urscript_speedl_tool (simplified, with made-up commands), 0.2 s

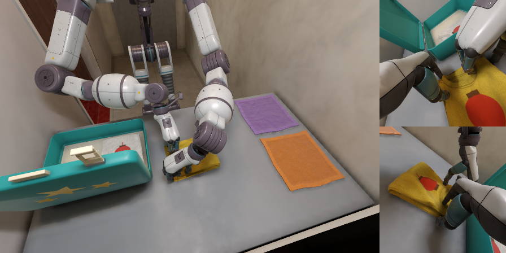R -66 666 445, 1 100 -5, 31 -5 -95, 27, tips 21 25 153, 22 91 155, 8 55 93. L -35 665 313, 6 100 2, 95 -6 31, 28, tips 21 -25 154, 22 -91 154, 9 -54 93. Base. Camera 690, 1 76 65, 100 -2 0

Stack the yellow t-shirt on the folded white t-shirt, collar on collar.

right: speedl(in_tool([0.000, 0.002, 0.002, 0.00, 0.00, 0.00]), a=5)
right: rq_move(196)
right: set_thumb([0.000, 0.000, 0.000])
right: set_index([0.000, 0.000, 0.000])
right: set_middle([0.000, 0.000, 0.000])
left: speedl(in_tool([-0.004, 0.000, 0.005, 0.00, 0.00, 0.00]), a=5)
left: rq_move(195)
left: set_thumb([0.000, 0.000, 0.000])
left: set_index([0.000, 0.000, 0.000])
left: set_middle([0.000, 0.000, 0.000])
set_base([0.000, 0.000, 0.00])
